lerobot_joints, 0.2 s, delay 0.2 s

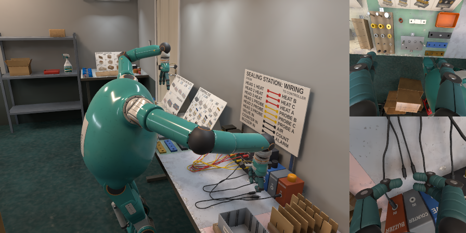R joints 56 84 -54 84 100 -71 -62, 475 -449 63, 6 18 -98, 28 94 19, 19, tips 0 -19 130, 12 18 131, -12 17 130. L joints 94 110 -53 124 -59 103 -46, 300 360 337, 0 0 -100, 0 -100 0, 126, tips 0 75 145, 12 -74 147, -12 -74 147. Torso joints 468. Base. Camera -164 -1268 733, 29 89 -34, 95 -31 1
{"right_j1.pos": 56.3, "right_j2.pos": 83.6, "right_j3.pos": -54.3, "right_j4.pos": 84.4, "right_j5.pos": 100.5, "right_j6.pos": -71.4, "right_j7.pos": -62.2, "right_grip.pos": 15, "right_thumb_x.pos": 0.0, "right_thumb_y.pos": -18.9, "right_thumb_z.pos": 129.7, "right_index_x.pos": 11.5, "right_index_y.pos": 17.8, "right_index_z.pos": 130.9, "right_middle_x.pos": -11.5, "right_middle_y.pos": 17.4, "right_middle_z.pos": 130.5, "left_j1.pos": 94.0, "left_j2.pos": 109.5, "left_j3.pos": -52.7, "left_j4.pos": 124.1, "left_j5.pos": -58.5, "left_j6.pos": 102.9, "left_j7.pos": -46.4, "left_grip.pos": 100, "left_thumb_x.pos": 0.0, "left_thumb_y.pos": 75.1, "left_thumb_z.pos": 145.4, "left_index_x.pos": 11.5, "left_index_y.pos": -74.0, "left_index_z.pos": 146.6, "left_middle_x.pos": -11.5, "left_middle_y.pos": -74.0, "left_middle_z.pos": 146.6, "t1.pos": 468.4, "forward.pos": 0.0, "left.pos": 0.0, "turn_left.pos": 0.0}

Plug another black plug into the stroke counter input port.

{"right_j1.pos": 54.9, "right_j2.pos": 79.2, "right_j3.pos": -55.8, "right_j4.pos": 80.4, "right_j5.pos": 97.0, "right_j6.pos": -70.1, "right_j7.pos": -66.1, "right_grip.pos": 16, "right_thumb_x.pos": 0.0, "right_thumb_y.pos": -19.2, "right_thumb_z.pos": 129.6, "right_index_x.pos": 11.5, "right_index_y.pos": 17.6, "right_index_z.pos": 130.8, "right_middle_x.pos": -11.5, "right_middle_y.pos": 17.5, "right_middle_z.pos": 130.4, "left_j1.pos": 94.0, "left_j2.pos": 109.6, "left_j3.pos": -52.7, "left_j4.pos": 124.1, "left_j5.pos": -58.5, "left_j6.pos": 102.9, "left_j7.pos": -46.4, "left_grip.pos": 100, "left_thumb_x.pos": 0.0, "left_thumb_y.pos": 75.1, "left_thumb_z.pos": 145.4, "left_index_x.pos": 11.5, "left_index_y.pos": -74.0, "left_index_z.pos": 146.6, "left_middle_x.pos": -11.5, "left_middle_y.pos": -74.0, "left_middle_z.pos": 146.6, "t1.pos": 468.3, "forward.pos": 0.2, "left.pos": 0.0, "turn_left.pos": 0.0}
